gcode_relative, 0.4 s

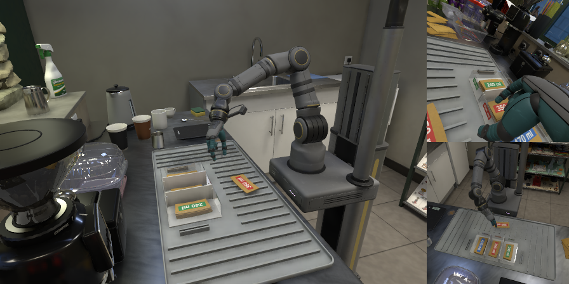R 440 75 118, -12 25 -96, 77 63 7, 28, tips 13 11 105, 13 67 105, 6 37 62. Base. Camera 632 835 509, -20 -89 -40, -97 24 -3

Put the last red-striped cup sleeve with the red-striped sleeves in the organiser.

G91 G1 X-50.8 Y22.1 Z0.9 A2.8 B4.8 C-18.3 S28.7
